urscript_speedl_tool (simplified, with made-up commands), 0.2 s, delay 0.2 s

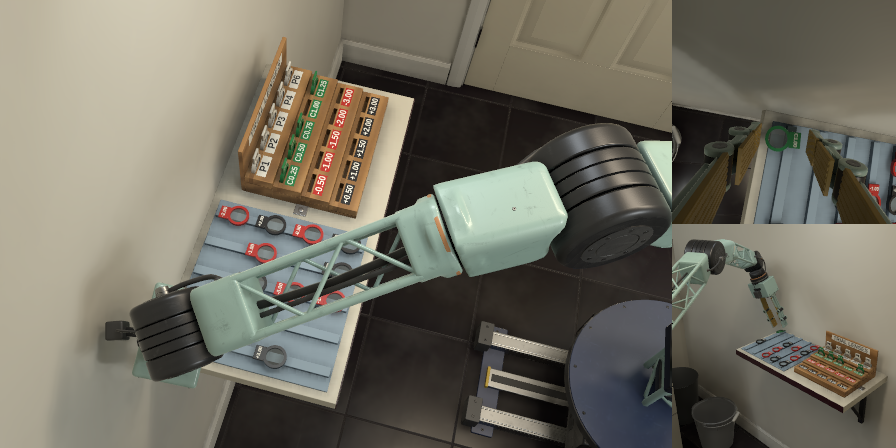R -186 1096 400, -17 93 32, 19 -29 94, 63. Base. Camera 1146, 5 87 49, 100 -6 0

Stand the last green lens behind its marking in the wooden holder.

speedl(in_tool([-0.001, 0.003, 0.049, 0.03, 0.01, -0.11]), a=5)
rq_move(164)
set_base([0.000, 0.000, 0.00])
